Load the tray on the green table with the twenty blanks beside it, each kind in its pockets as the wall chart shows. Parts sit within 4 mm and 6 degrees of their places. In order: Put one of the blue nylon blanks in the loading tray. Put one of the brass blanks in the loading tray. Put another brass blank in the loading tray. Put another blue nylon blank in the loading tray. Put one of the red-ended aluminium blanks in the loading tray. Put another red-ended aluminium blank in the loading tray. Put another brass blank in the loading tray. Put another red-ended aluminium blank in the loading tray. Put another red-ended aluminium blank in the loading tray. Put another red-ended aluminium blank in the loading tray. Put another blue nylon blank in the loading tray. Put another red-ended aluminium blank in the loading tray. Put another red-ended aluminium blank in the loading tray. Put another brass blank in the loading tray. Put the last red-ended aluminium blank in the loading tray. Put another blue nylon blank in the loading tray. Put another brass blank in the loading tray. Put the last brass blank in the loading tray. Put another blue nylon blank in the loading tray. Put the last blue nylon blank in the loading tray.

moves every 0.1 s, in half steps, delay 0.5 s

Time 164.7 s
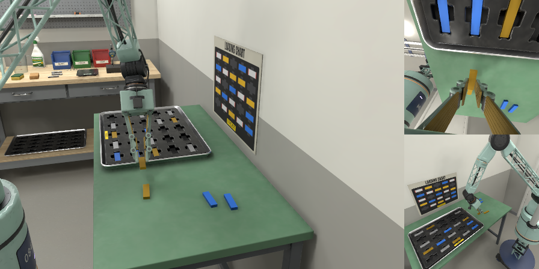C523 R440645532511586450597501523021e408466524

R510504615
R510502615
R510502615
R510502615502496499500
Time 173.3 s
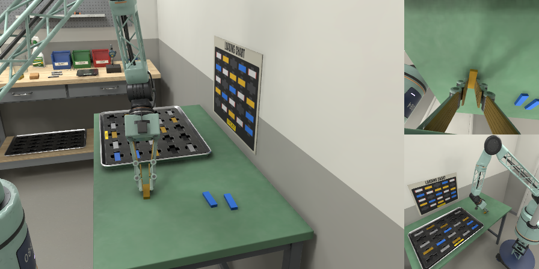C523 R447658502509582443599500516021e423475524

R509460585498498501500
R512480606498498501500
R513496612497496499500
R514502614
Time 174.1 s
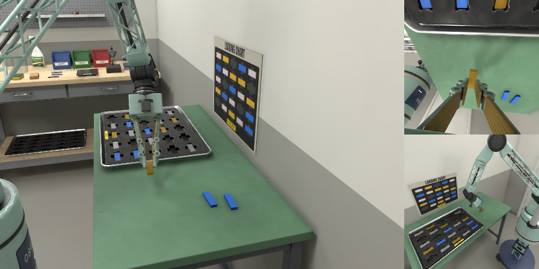C523 R449644525510582443598501518021e414471526

R513504612
R512504615504496498500
R512502615504496498500
R512502615504494498500
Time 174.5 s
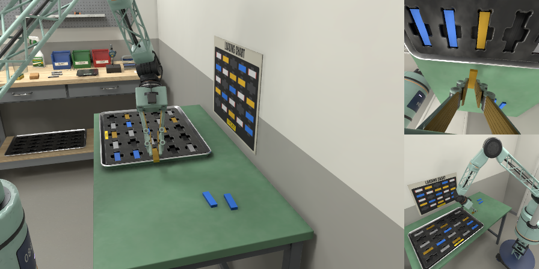C523 R451644549511581443598501520021e412480535

R513504612501494497500
R513506612501494497500
R514508614
R510514602502496499500
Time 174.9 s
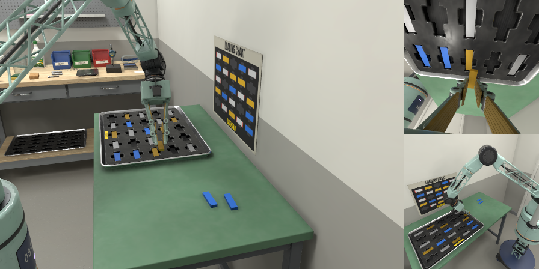C523 R453644573512581443597501523021e410491545

R509528581504496498500
R507534550503496496500
R503530525
R501520511
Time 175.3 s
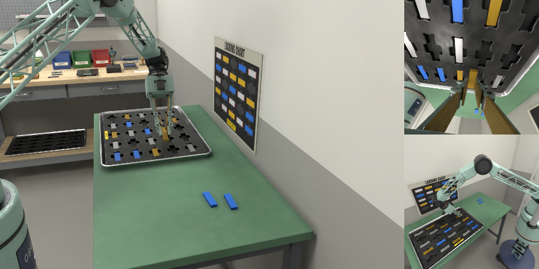C523 R455644596514581443597501525021e409507555

R501510502
hold
hold
hold
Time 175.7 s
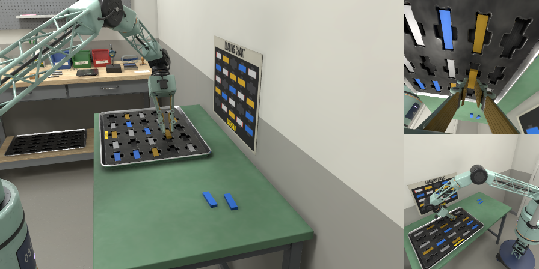C523 R456650609515581444596500527021e408521561

R500508500
R500518500
R500528500
R500530500
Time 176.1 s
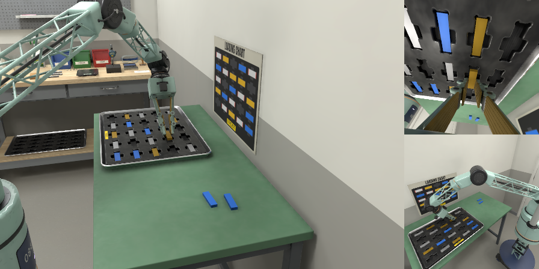C523 R457651609516582445596500527021e408521561

R500518500
hold
R500498500
hold
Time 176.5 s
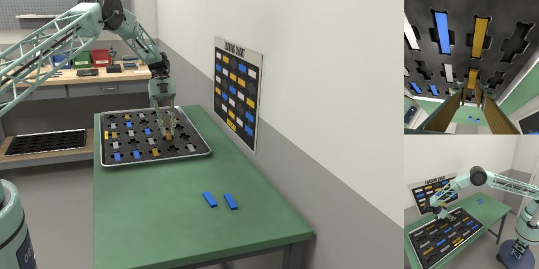C523 R457655609516582444596500527021e408523562

R500500500500500500510
R500500500500500500505
hold
hold
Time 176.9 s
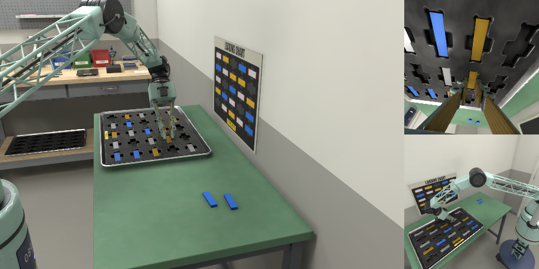C523 R457657609516582445596500527021e408524562

R501498502
R501484502
R501466497
R505448484
R513442467
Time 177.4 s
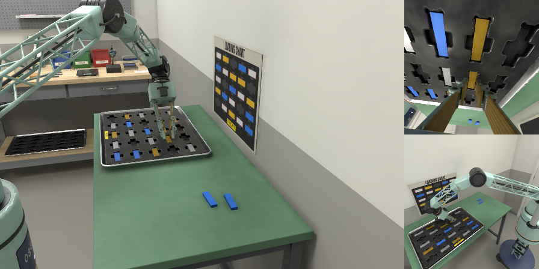C523 R457657609516582445596500527026e408524562

R524458435498498501500
R534478410
R538492396
R538496396501500502500
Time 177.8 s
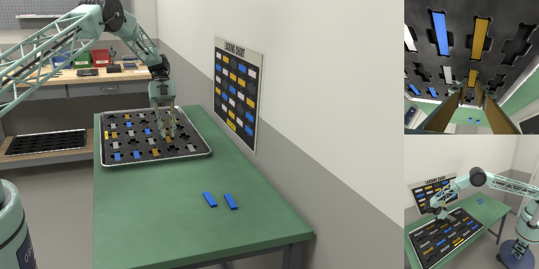C523 R457654609516582445596500527026e408522562

R539498394
R539498394498498501500
R537498395
R537498395
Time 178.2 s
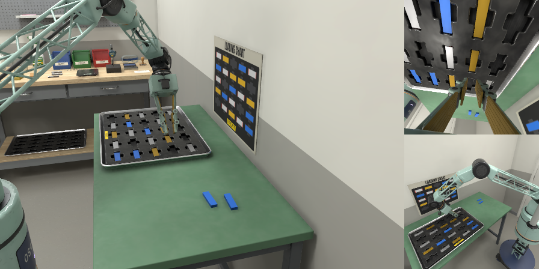C523 R461646597517582445596499529026e410508554

R539500394498500501500
R540500396500498500500
R537500395
R537498395
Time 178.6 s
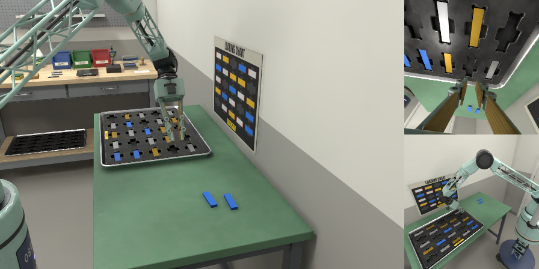C523 R471645572517582446595500530026e418492541

R538500396497498499500
R540498396
R537498395
R539500394498498501500
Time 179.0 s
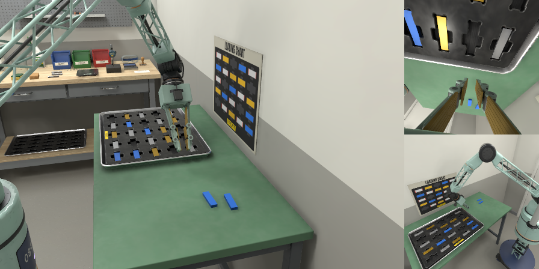C523 R478645553518582446595500531026e424485533

R539500394
R540500396
R540504396
R537512399497498499500
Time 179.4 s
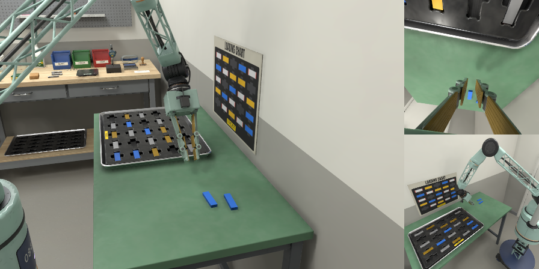C523 R486645531519582446595500532026e431478522

R529526419
R521534443
R514534469
R506526486
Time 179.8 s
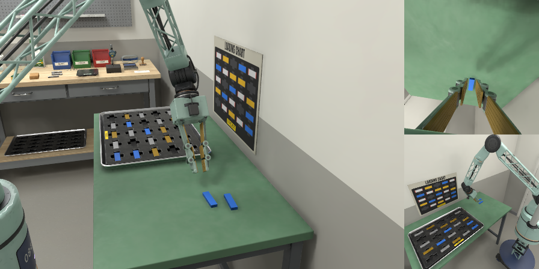C523 R495645507518583447594500533026e441472508

R501514497
hold
hold
hold
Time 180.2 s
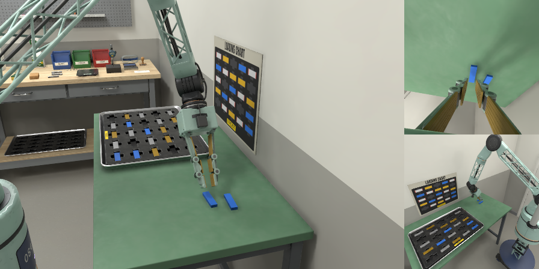C523 R501650491518582446594501534026e448475503

R501510502500500500503
R501520502
R500526500
R500522500
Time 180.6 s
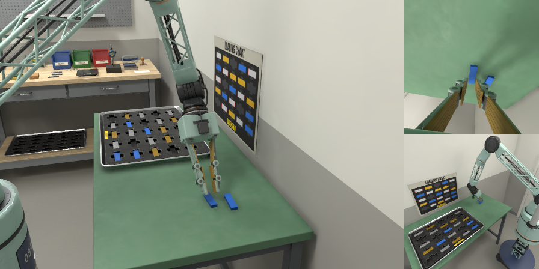C523 R501653490519582446594500534026e449476504

R500512500502498499500
hold
hold
hold
hold
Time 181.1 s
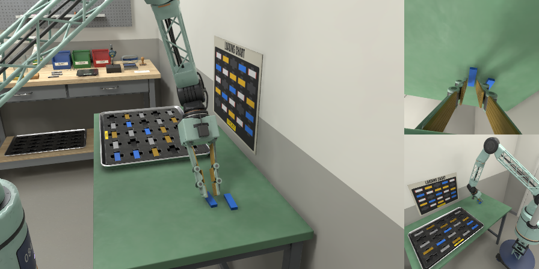C523 R501657490519582445594501534029e451480505

hold
R500500500500500500481
hold
hold
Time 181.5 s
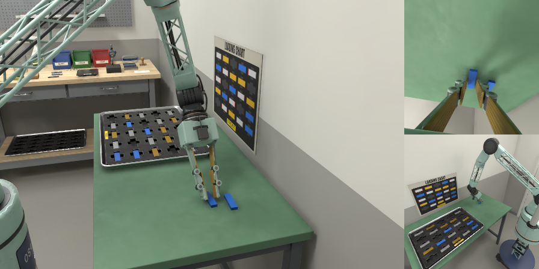C523 R502658490520582446594500534029e451480505

hold
hold
hold
R498492501
R499478503
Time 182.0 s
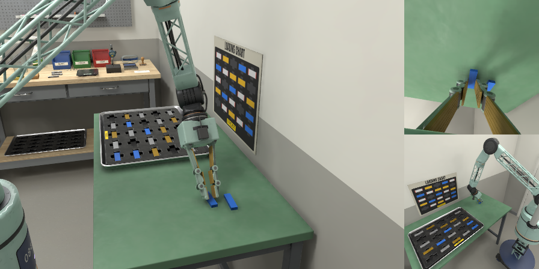C523 R502658490520582446594500534021e451480505

R497460513
R495446527500502500500
R489446555
R484460581
R481478601
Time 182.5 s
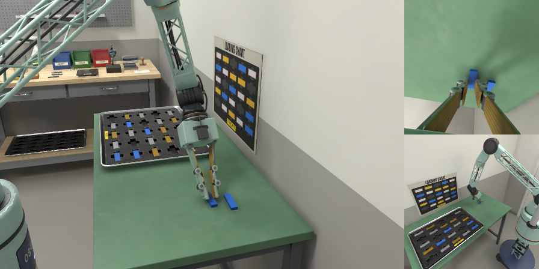C523 R501657490520582446594500534020e450478505

R480494608498502501500
R479502611
R479504611500502500500
R479502611
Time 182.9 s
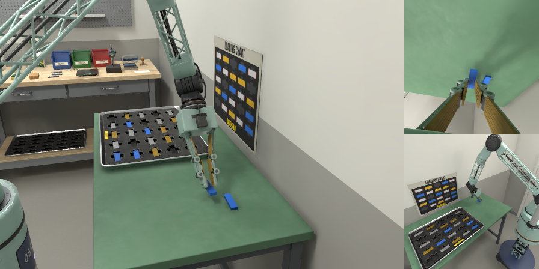C523 R500648496520583447594499534020e445473504

R481502610502502499500
R478502609
R478504609503502501500
R478502609
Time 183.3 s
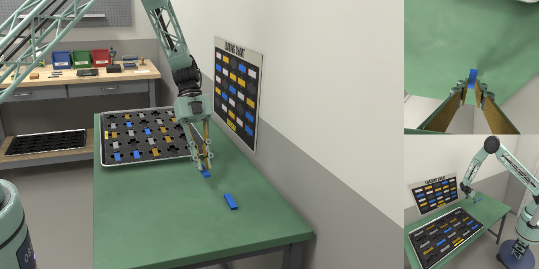C523 R496645518519582446594500533020e438476515

R481504610502502499500
R479502611
R479504611
R478502609502500499500
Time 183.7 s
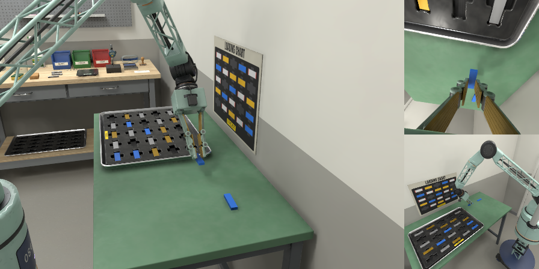C523 R490645543518582445595500531020e431486529

R480504608502502499500
R480504608
R478504609
R478504609502500499500
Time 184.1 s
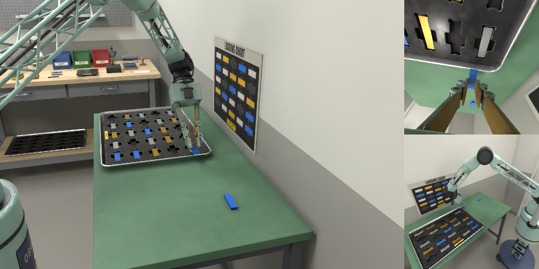C523 R486644566517582445595500530020e426496540

R480506608502502499500
R483516597
R486530576
R489536550
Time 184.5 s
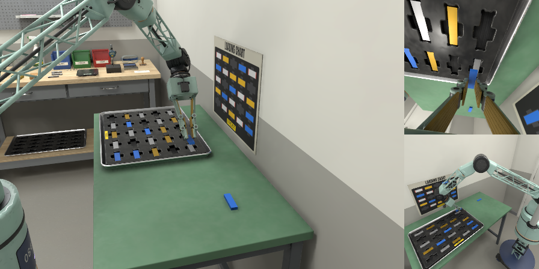C523 R481644588516582445596500528020e422510550

R495532527
R498520510
hold
hold
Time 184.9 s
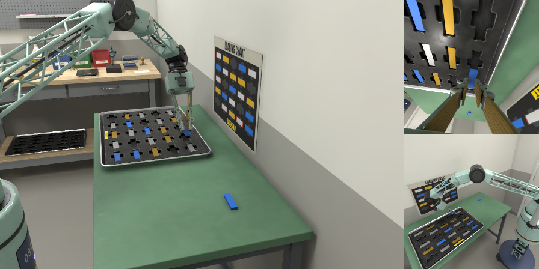C523 R477645607515582445596501527020e419524558

hold
R500508500
R502518499
R502528499
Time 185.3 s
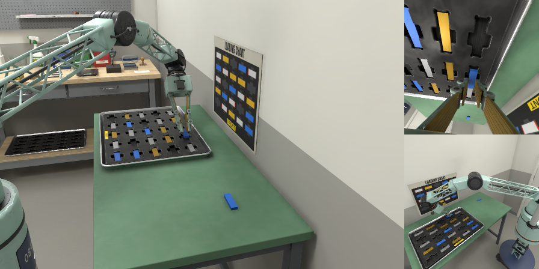C523 R475651614516582445596500528020e418535562

R500530500
R500522500
hold
hold
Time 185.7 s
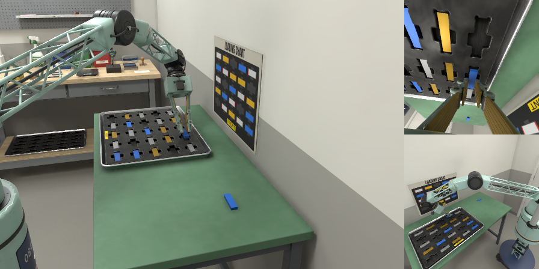C523 R475652614516582445596500528020e418536562

R500500500500500500510
R500500500500500500505
hold
hold
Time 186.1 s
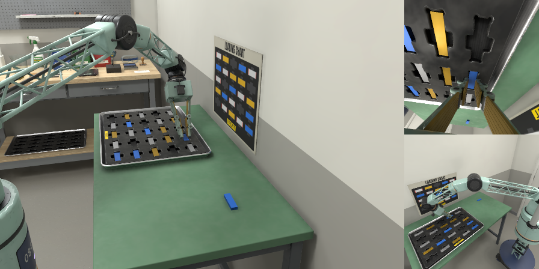C523 R475657614516582445596500527020e419539563

R500498500
R500484500
R501466497
R505448487503500501500
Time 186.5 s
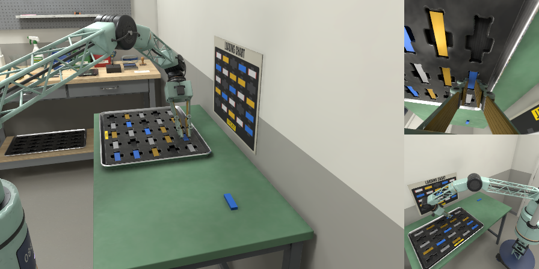C523 R475657614516582445596500528024e419538563

R511444468508500503500
R519458444515502504500
R524476426521502505500
R528490412524502508500
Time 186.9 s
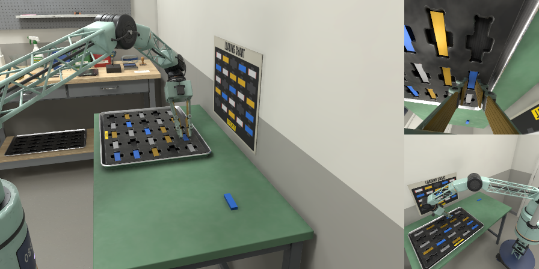C523 R475655614516582445596500528026e418536562

R531494404525502510500
R533494399528502511500
R534498396529502510500
R535496394529502510500
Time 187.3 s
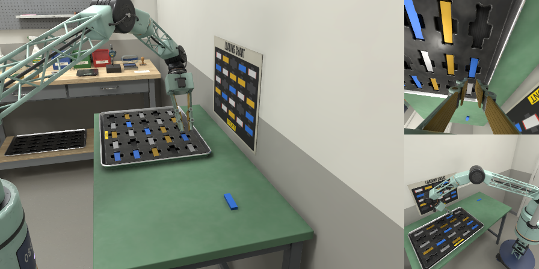C523 R478646606515586451596499528026e421513552

R535496394529502510500
R535498396528502511500
R535498396527502509500
R535498396527502509500
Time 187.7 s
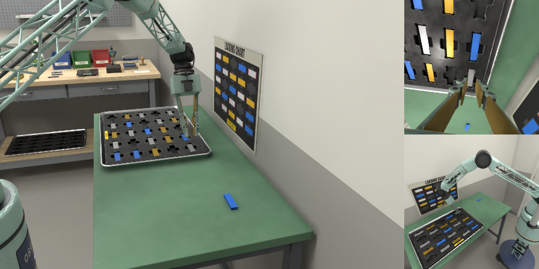C523 R484646589511593465596499527026e427495538

R535496394527502509500
R535498396527502509500
R533500399527502509500
R532500402524502508500
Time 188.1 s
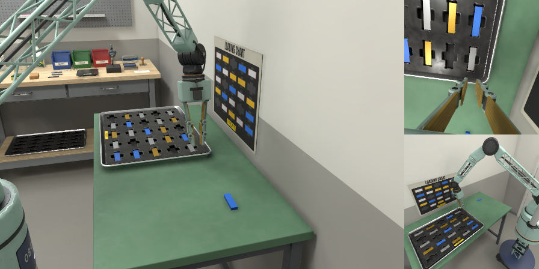C523 R491645566505599485596499527026e436476517

R531498404524500508500
R530500407524500508500
R530500407524500508500
R531500404523500506500
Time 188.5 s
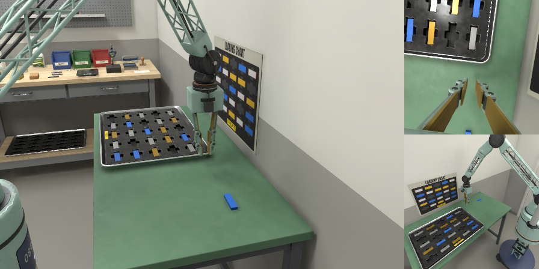C523 R499645545500600505597499526026e445466495

R532500402526500507500
R534500396528502506500
R535504396529502508500
R533512399526500507500
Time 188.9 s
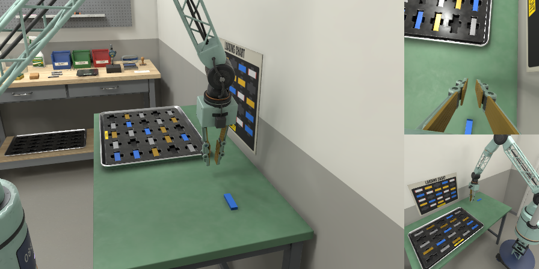C523 R506645525495597523597500525026e455463475

R528526417523500506500
R519536439518500505500
R510536466
R504528485503500501500
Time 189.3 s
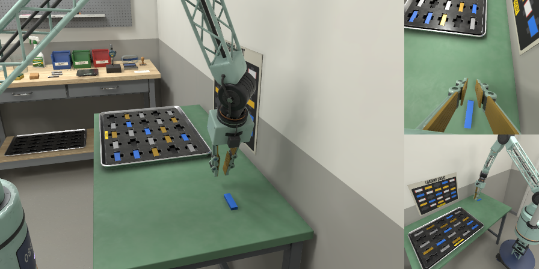C523 R512645504491591540597499524026e466464453

R501512497
hold
hold
hold
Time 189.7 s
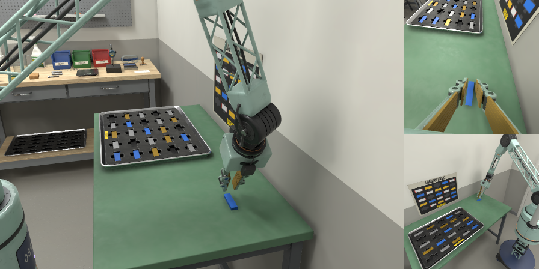C523 R519650486487582556597500523026e481475432

R498512501498500501503
R499522503
R499526503500500500500
R500520500
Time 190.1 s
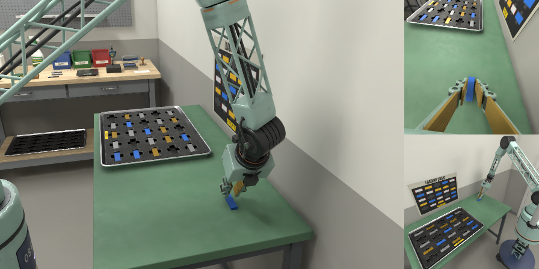C523 R519653485486582556597500524026e482477432

R499512498
R500506500
hold
hold
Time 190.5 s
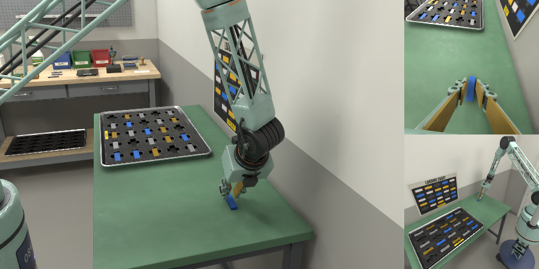C523 R519656485486582556597501524029e484479433

R500500500500500500481
hold
hold
hold
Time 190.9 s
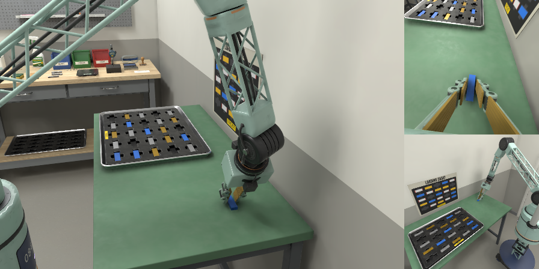C523 R519658485486582556597500524029e485480433

R500496500
R500484500
R498468505
R492452520
R484442539
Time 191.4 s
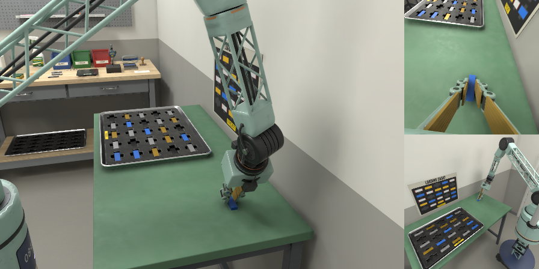C523 R519658485486582556597500524020e484480433

R471452568
R465470591
R460490604
R458496605
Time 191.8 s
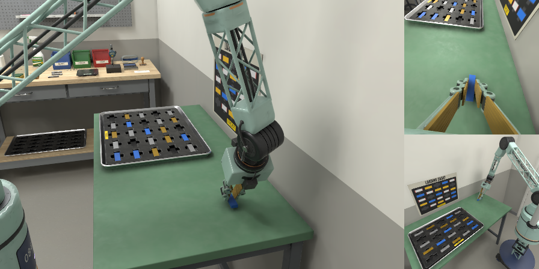C523 R519654486487582556597500523020e481476433

R457498604
R457500604
R458500605
R458500605
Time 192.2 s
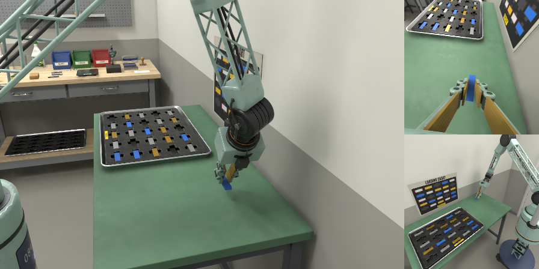C523 R513645501487582555597500523020e473469446

R458500605502498499500
R458500605
R458500605
R458500605
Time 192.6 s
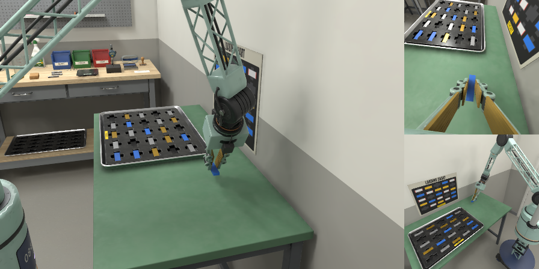C523 R505645520486582555597500524020e469468457

R458500605
R458500605
R458500605
R460500604
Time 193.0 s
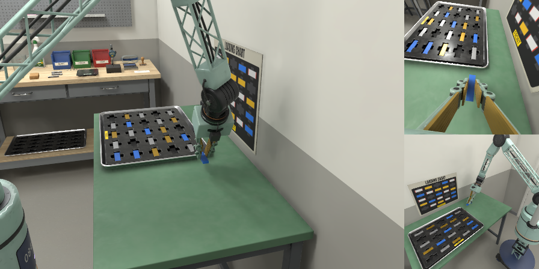C523 R494645545486583554597500525020e461468477

R458500605504500500500
R460498604
R460498604
R458500605502500499500
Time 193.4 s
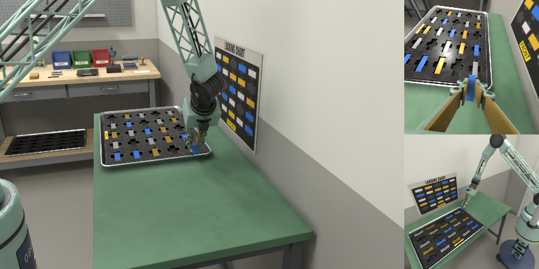C523 R486645564486583554597500525020e455469488

R458500605
R459500607
R459498607
R459498607504500500500
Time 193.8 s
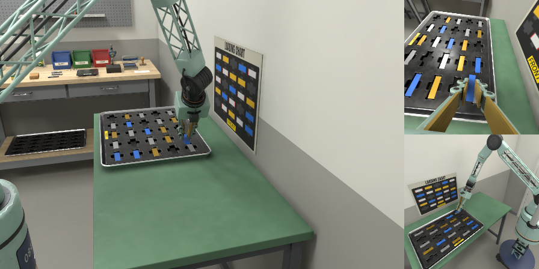C523 R477645585485582555597501525020e447472501

R459500607
R461498606
R461500606504500498500
R461500606
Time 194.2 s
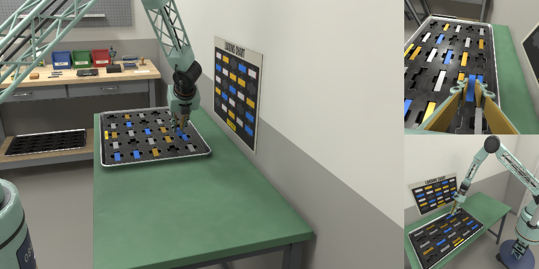C523 R467645610485583554597501526020e437477517

R459498607
R459498607
R459498607
R459500607504500500500
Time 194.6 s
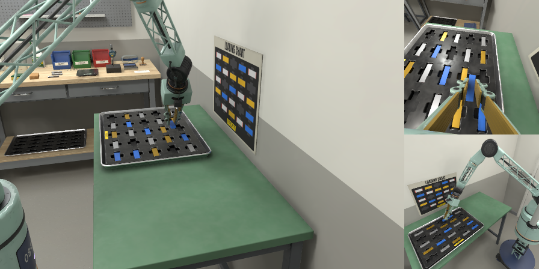C523 R458645632484583554596501526020e429483528

R459500607
R460498609
R460500609
R460506604
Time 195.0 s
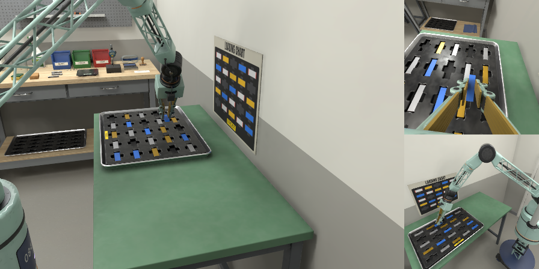C523 R449645653484583554596501527020e421490539

R467518587506500499500
R476526565
R488528539
R495524518
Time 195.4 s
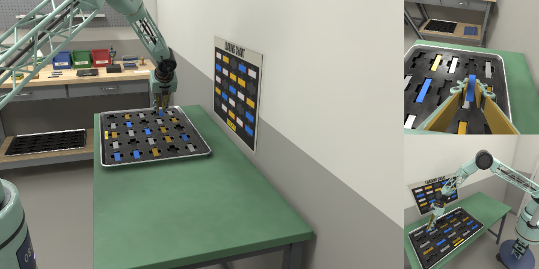C523 R440645675484583553596501527020e414501549

hold
R503504501
hold
hold
